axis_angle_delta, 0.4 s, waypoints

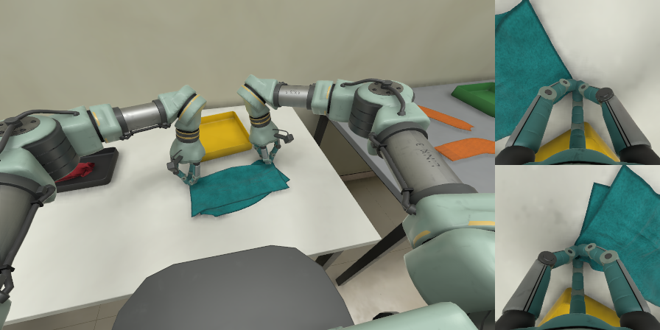R 568 -180 22, -7 -22 -97, -18 96 -21, 0, tips 0 -4 146, 7 3 146, -9 6 148. L 527 90 20, -13 19 -97, -12 97 21, 0, tips 0 3 148, 7 -4 148, -7 -4 149. Base. Head -11 46. Camera 106 -16 499, 68 -13 -72, -19 -98 0

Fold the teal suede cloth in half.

right position: -0.7 -0.2 2.2; rotation: -0.16 -0.93 -0.34 0.7; gripper: 2.9; thumb: 0.0 2.3 -1.6; index: -2.7 -1.5 -2.3; middle: 3.1 -1.9 -2.6
left position: -0.7 -0.2 2.3; rotation: 0.05 -1.00 -0.01 1.0; gripper: 3.8; thumb: 0.0 -2.6 -1.8; index: -3.2 1.9 -2.8; middle: 3.3 1.8 -2.8
